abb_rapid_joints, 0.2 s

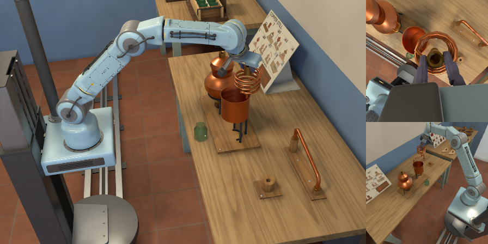R joints 18 38 4 57 0 83 -87, 713 -103 406, 36 34 -87, 68 -73 0, 29. Torso joints 490. Base. Camera 327 -1340 1176, 9 78 -62, 99 -16 -6
MoveAbsJ [18.0,38.1,4.1,56.6,-0.2,83.3,-87.5], vmax, fine, tool0;
g_MoveTo 29.4;
Set_torso [489.8];
Set_base [0.0,0.0,0.0];

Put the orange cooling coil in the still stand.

MoveAbsJ [15.8,36.3,7.0,62.5,0.4,80.7,-91.0], vmax, fine, tool0;
g_MoveTo 20.0;
Set_base [0.0,0.3,0.0];
